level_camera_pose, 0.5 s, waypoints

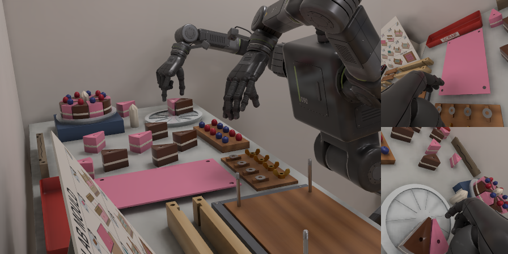R -90 399 1807, -3 100 3, -63 1 -77, 53, tips 15 0 124, 15 94 125, 6 44 74, -10 40 66, -21 39 60. L 105 322 1252, 0 100 0, 67 0 74, 96, tips 15 12 123, 21 -106 124, 4 -106 125, -13 -107 122, -28 -104 102. Base. Camera 1337, -2 28 96, 100 7 0
R478600702497600503437501423053t500500500i500500500m500500500r500500500l500500500 L526580563500600500567500574096t500500500i500500500m500500500r500500500l500500500 B500500500

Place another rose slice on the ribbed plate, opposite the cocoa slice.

R435598717485597521420501440059t500496500i500504500 L526581563500600500567500574096
